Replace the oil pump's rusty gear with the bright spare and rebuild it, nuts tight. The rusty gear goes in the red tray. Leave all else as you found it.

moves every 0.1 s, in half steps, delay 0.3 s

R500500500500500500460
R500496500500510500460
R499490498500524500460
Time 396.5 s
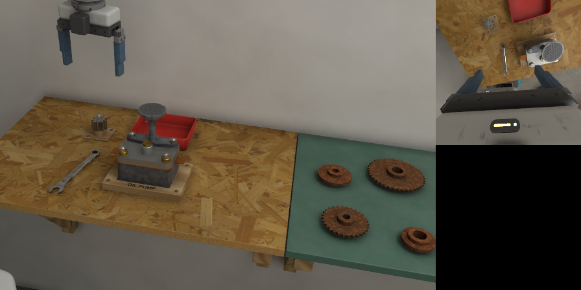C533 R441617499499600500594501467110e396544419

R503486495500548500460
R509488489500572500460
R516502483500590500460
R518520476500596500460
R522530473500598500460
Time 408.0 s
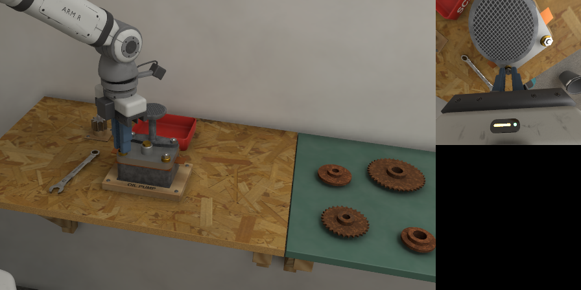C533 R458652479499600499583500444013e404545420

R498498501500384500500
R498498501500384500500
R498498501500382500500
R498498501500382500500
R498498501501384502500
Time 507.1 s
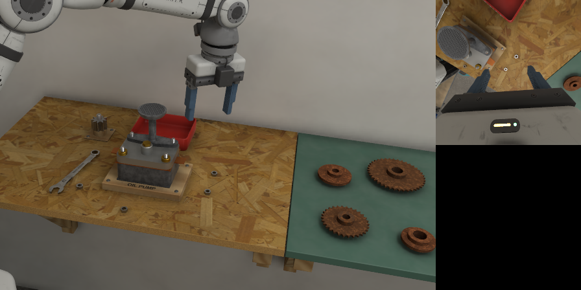C533 R496634491492600501591507541080e428557434

R407484503496566495500
R440508502497548497500
R475526501499526498500
R496524501500512500500
R500508500
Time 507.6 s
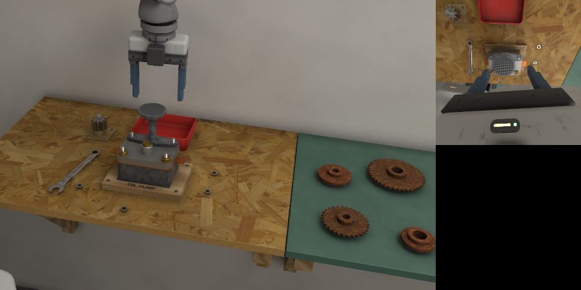C533 R473628492499600499599501488080e410548426

R500500500
hold
R500502500
R502512499
R502524499
R502530499
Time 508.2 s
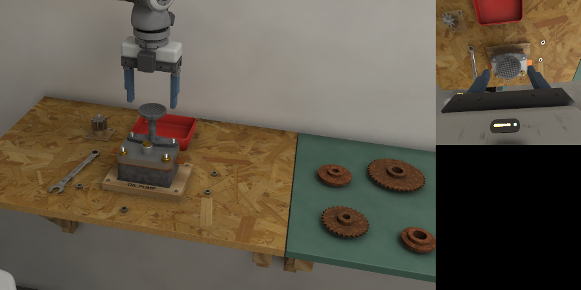C533 R472632492499600499598501482080e410548426

R499528498
R500518500
hold
R500500500
R499500498500500500468
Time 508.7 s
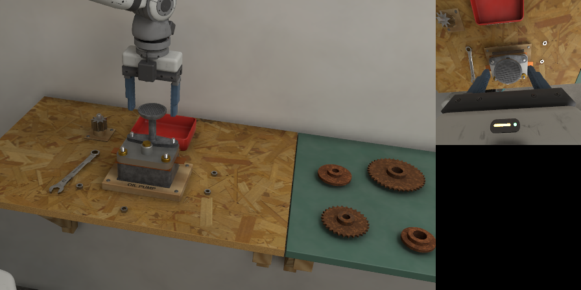C533 R472638492499600499598501482080e412549428

hold
R500500500
hold
hold
hold
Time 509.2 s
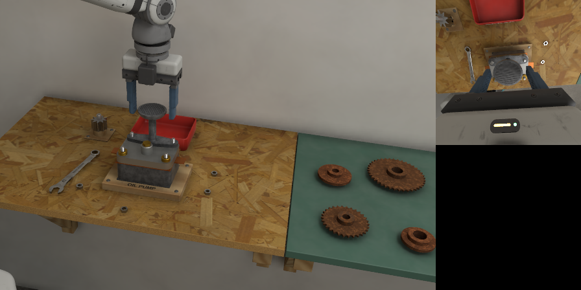C533 R472638492499600499598501482065e412549428

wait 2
R502490499
R502478499
R502466499
R500458500
R502456499
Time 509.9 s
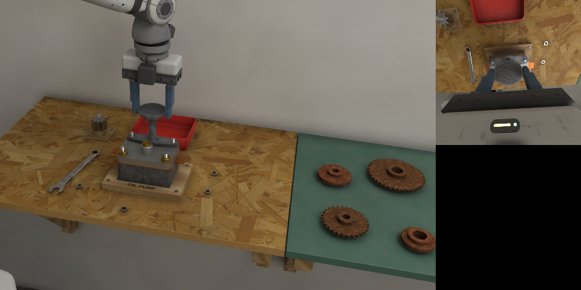C533 R472637492498600499598502482059e412549428

R505458496
R519466485
R541474468
R563488451
R577504439
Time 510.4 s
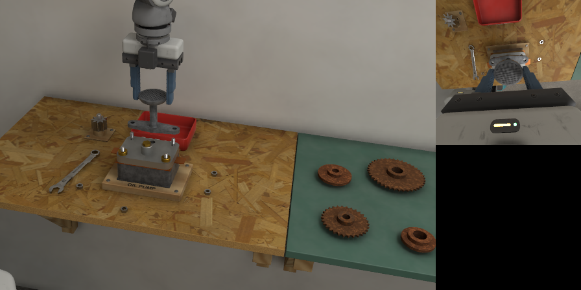C533 R474628491499600499598501482059e411548426

R584514435
R586518435
R582522438
R579532441
R569552448
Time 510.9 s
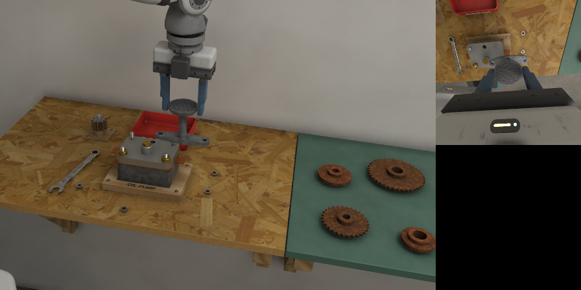C533 R493629476498600500598502482059e419550424

R555570458
R534586474
R517590487
R505574495
R501548498
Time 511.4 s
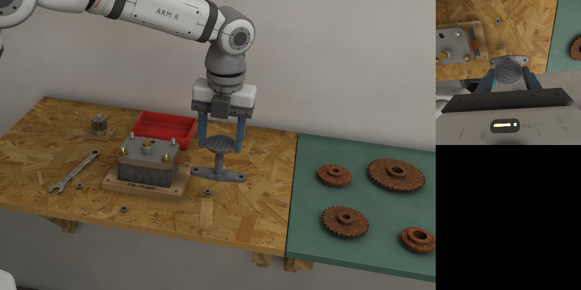C533 R510644464499600500598501482059e431555424

R498520501
R498504501
hold
hold
R500502500
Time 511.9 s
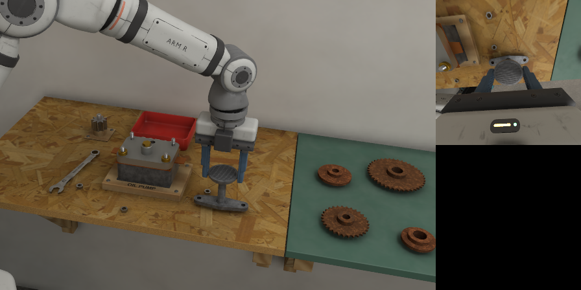C533 R510656463499600500598501482059e435558425

R500506500
R500510500
R498508501
R498504499
hold
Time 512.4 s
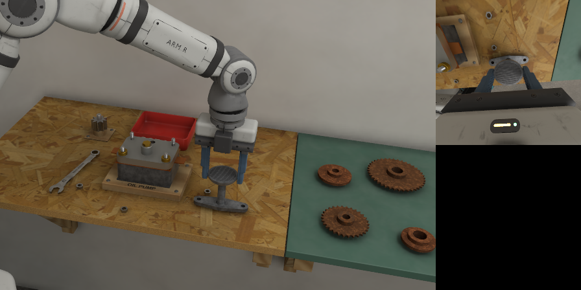C533 R510657463499600500598501482059e435558426

hold
hold
R500500500500500500515
hold
hold
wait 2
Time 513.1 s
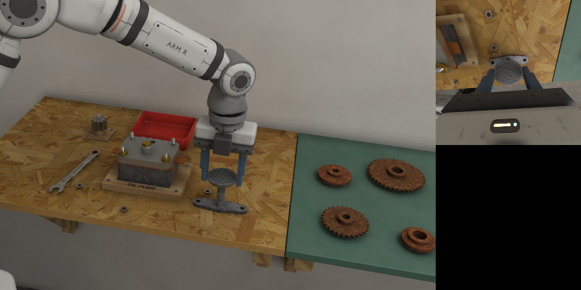C533 R510658463499600500598501482059e435558426

R500500500
R500494500500498500500
R500480500500496500500
R488466508500476500527
R466456518500448500500
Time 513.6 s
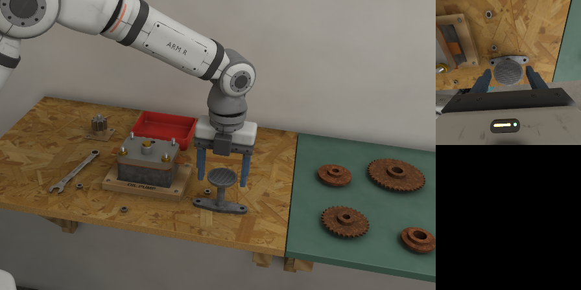C533 R510658463499600500598501483074e435558426

R442460531500426500500
R426468541500418500500
R417476546500416500500
R413480547500416500500
R413480547501416502500
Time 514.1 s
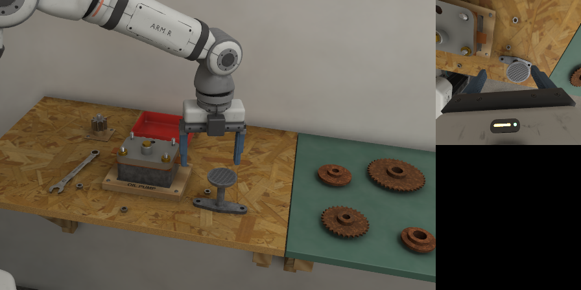C533 R500649469499600500596501529101e426553425

R415480546501416502500
R420488543501418502500
R430500538500418500500
R452516528501432502500
R477526513501460502500
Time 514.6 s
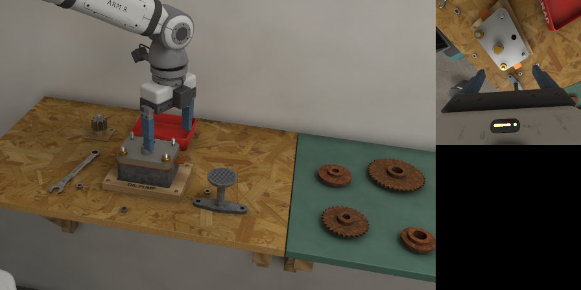C533 R477644481499600499549501587101e413548424

R495524504502484501500
hold
R500502500500498500500
hold
hold
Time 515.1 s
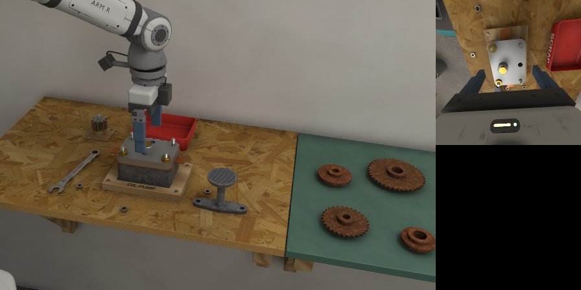C533 R471648484499600500517500598101e411548426

R500510500
R500520500
R500532500
R500538500
R500536500
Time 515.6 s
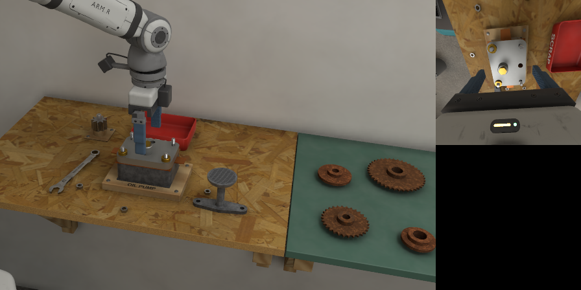C533 R471650484499600500517501599101e412549426

R500528500
R499514498
hold
hold
R500500500500500500474
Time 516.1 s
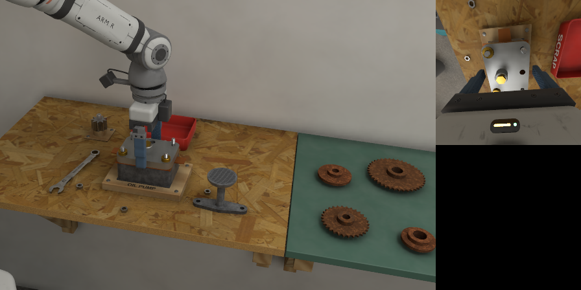C533 R471658484499600499517501599101e415550429

hold
hold
hold
hold
hold
hold
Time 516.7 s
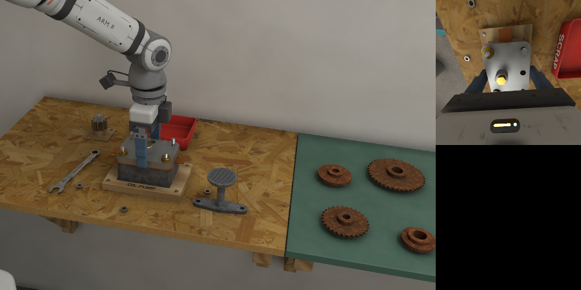C533 R471658484499600499517501599086e415550429

hold
R500488500
R500476500
R500464500
R500458500
R500456500
R502458501
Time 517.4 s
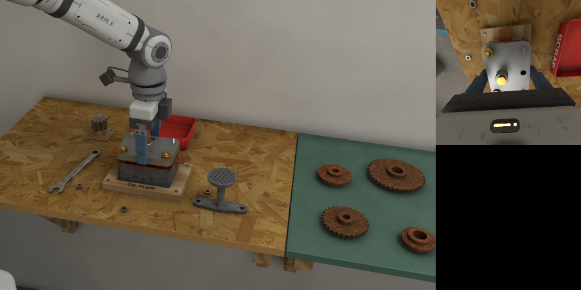C533 R471654484499600499517501599086e413549428

R521462515
R544470531
R567488546
R579506555
R587514559
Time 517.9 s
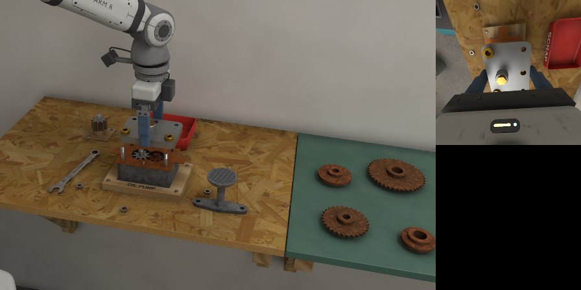C533 R475645487499600499517501599086e414549428

R587516561
R585516560
R582524558
R576542552
R564562543
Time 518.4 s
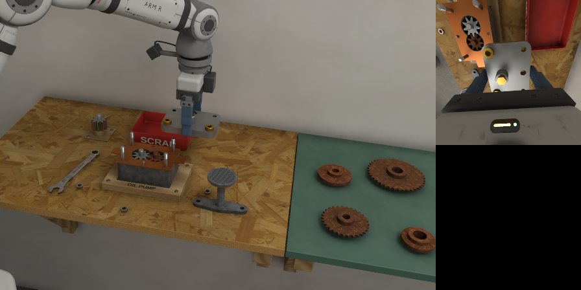C533 R497648502498600499517501599086e432562442

R543578530
R524584518
R510568508
R502546501
R498518499
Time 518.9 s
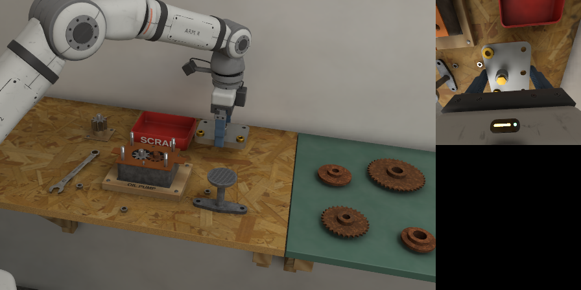C533 R511666512498600499517501599086e445579453

R498504499
hold
hold
hold
hold
hold
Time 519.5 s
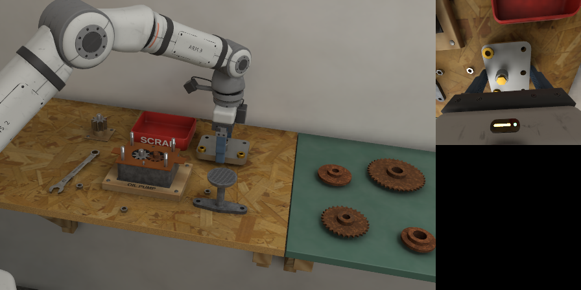C533 R511672513499600499517501599086e446581454

R498494499
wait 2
R500496500
hold
R500498500
R500504500
R499508498
R499508498
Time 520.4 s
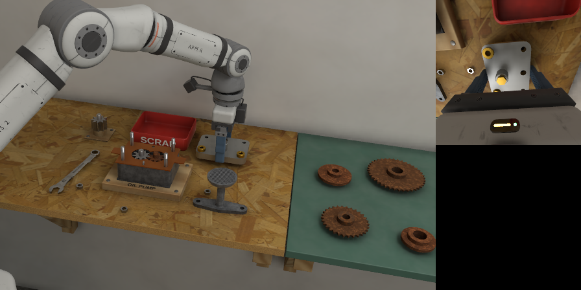C533 R511672512499600499517501599086e446581454

R501504498
hold
hold
hold
hold
